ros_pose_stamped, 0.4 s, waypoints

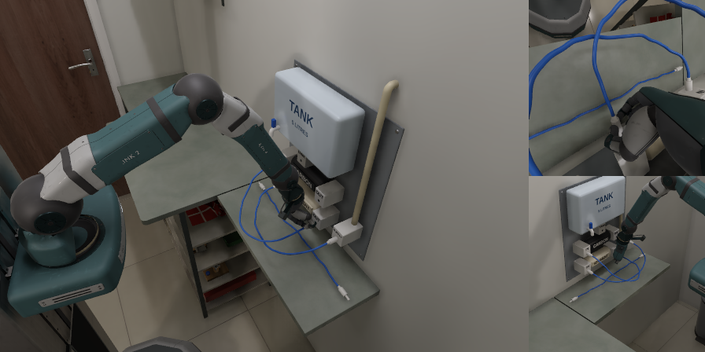R 665 59 947, 59 -47 -66, -19 71 -67, 2, tips 18 33 107, 18 57 108, 7 44 64. Camera 287 -561 1775, 26 71 -65, 94 -34 0
pose: {position: {x: 0.6650, y: 0.0590, z: 0.9471}, orientation: {x: -0.199, y: 0.889, z: -0.321, w: 0.259}}
gripper: {position: 0.0024}
thumb: {thumb_x: 0.0184, thumb_y: 0.0334, thumb_z: 0.1067}
index: {index_x: 0.0184, index_y: 0.0573, index_z: 0.1078}
middle: {middle_x: 0.0065, middle_y: 0.0443, middle_z: 0.0639}

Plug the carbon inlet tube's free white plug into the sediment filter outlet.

pose: {position: {x: 0.6853, y: 0.0614, z: 0.9499}, orientation: {x: -0.199, y: 0.889, z: -0.320, w: 0.261}}
gripper: {position: 0.0000}
thumb: {thumb_x: 0.0203, thumb_y: 0.0569, thumb_z: 0.0932}
index: {index_x: 0.0244, index_y: 0.0333, index_z: 0.0888}
middle: {middle_x: 0.0065, middle_y: 0.0453, middle_z: 0.0629}
